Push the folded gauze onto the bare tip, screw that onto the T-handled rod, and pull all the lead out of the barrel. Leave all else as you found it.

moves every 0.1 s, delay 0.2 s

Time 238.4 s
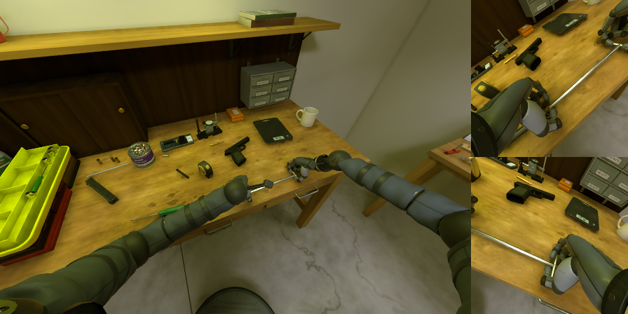C546 R566650364476597490462501593012t518528607i517566608m507543569r490541560l479539554e616583277 L512650343524597503511500401020t522478606i517429608m506457568r490459559l478460554e432621281 E503546

R511516505499499500500 L476495487500481501500t498499500r500500502l500500502
R505513502r500500502l501500502 L473502486500482500500m500500501r500500502e492507486
R502509501 L476508488500486500500m500500501r500500502
Rl500500502 L484510492500492500500l501500501
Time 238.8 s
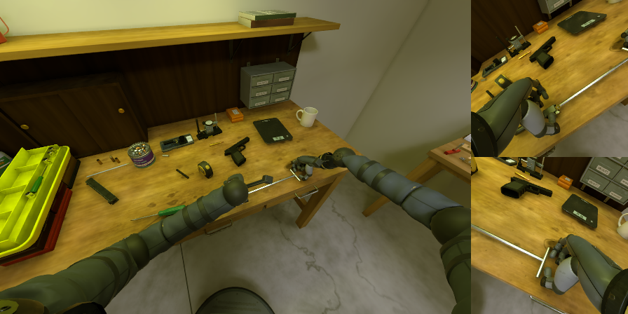C546 R572654368476596488460502592011t518528606i518565607m507543573r490541565l478539558e613585279 L505645339523597508532500405019t517477606i517429608m506456573r490459564l478460558e431623277 E503546

R501509499m499500501l500500501 L492509497
Ri499501501 L497506501
Rt498500501
Ri499501502 L500501501
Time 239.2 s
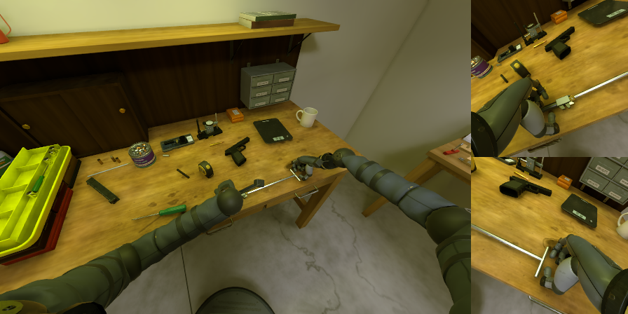C546 R572654368476596488460501592010t518528606i518565607m506543574r490541566l479539559e614585279 L499649336522597510541500409019t517477606i517429608m506456574r490459566l479460559e428624274 E503546

hold
Rt498500501
hold
hold
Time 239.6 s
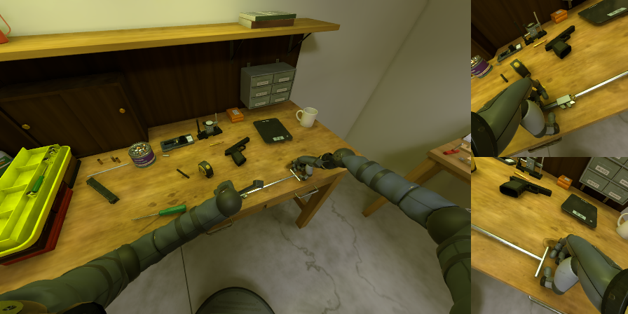C546 R572654368476596489460501592010t518529606i518565607m506543574r490541566l479539559e614585280 L499649336522597510541500409019t517477606i517429608m506456574r490459566l479460559e428624274 E503546

Rt497500501 L501501502
Ri499502502
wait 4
Rt497500502 L501501503
hold
Ri499502503
hold
Ri499503502
Rt496500501 L501502502t500496500i500504500
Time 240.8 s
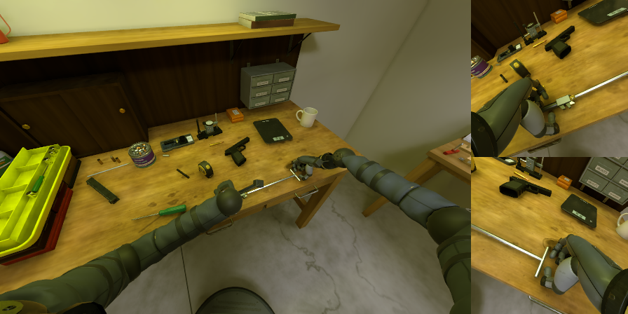C546 R572654369476596489460501592010t518529607i518564608m506543574r490541566l479539559e614585280 L499649336522597510541500409019t517477606i517429608m506456574r490459566l479460559e429624275 E503546

L501504502t500495500i500505500
R501510498 L500507502499501500500i501505500
R500510498500500500500 L500510503499502500500i501505500
R500510497t497499501 L500512503t501498500i501505500
L500510502i500505500
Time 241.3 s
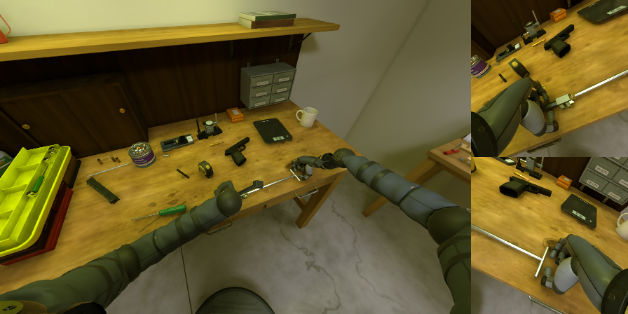C546 R572654368476596489460501592009t517530606i517565608m506543574r490541566l479539559e614585279 L499650337522597509540500408012t517473606i518435608m506456574r490459566l479460559e428624274 E503546

R500510498499500499500 L500507502t500497500i500505500
L501504501t500496500i500499500
R500510498499500500500t498498502 Lt500496500i500499500
R499510497 Lt500496500
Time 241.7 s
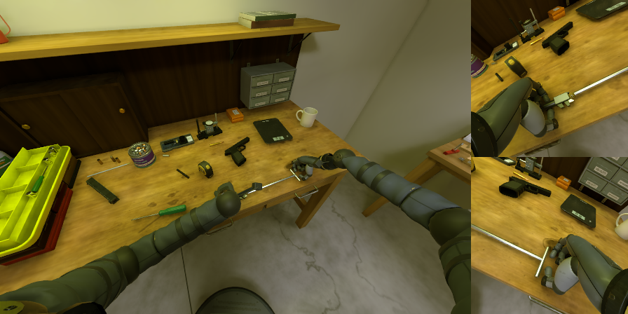C546 R572654368477597490461500592009t517530606i517565608m506543574r490541566l479539559e614585279 L499653337522597510539500408006t517469606i518439608m506457573r490459566l479460559e428625273 E503546

R497510496t498497502 Lt500497500
R493510495 Lt500501500i500501500
R490510493 Lt501496497i501507497m500501500r500500499l500500499
R486510492t502497503 Lt501489493i502512493m500500497r500500497l500500497
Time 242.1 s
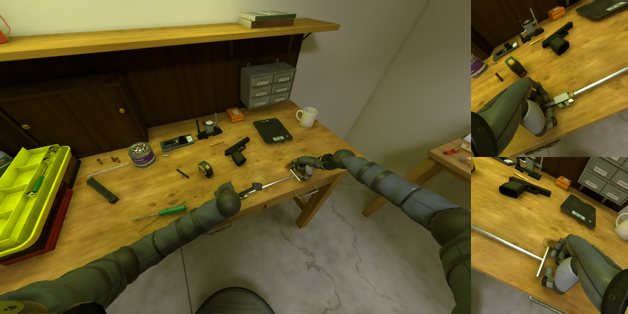C546 R571654368476597490461500592009t514530606i517566608m506543574r490541566l479539559e615585278 L499653337522597509539500408004t517466607i518438608m506456573r490459566l479460559e427625273 E503546

R484510491t503496503 Lt502485491i503515491
R483510490 Lm500500497r500500497l501500498
R484510490t503496503 Lt501489496i502510496m500500497r500500497l501499498
R484510490t503497503i499501501 Lt501490496m500500497l501499498
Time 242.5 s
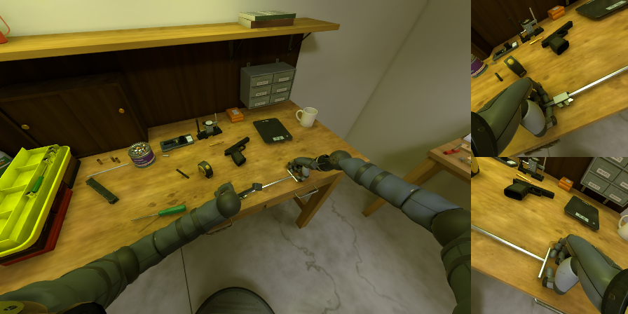C546 R566654366476597490461500592010t515529606i517566608m506543574r490541566l479539559e615585278 L499654337522597509539500408001t518464604i519441606m506456569r490459563l479460556e427625273 E503546

R483510490t504497503 Lt502488494i502512494m500500497r500500497l500500498
R480510490 Lt503486493i502514493m500500497l500500498
R479510490t505497503 L501502502500501500500i501514492m500500497r500499497l500500498
R478510489 Lm500499498l500499498
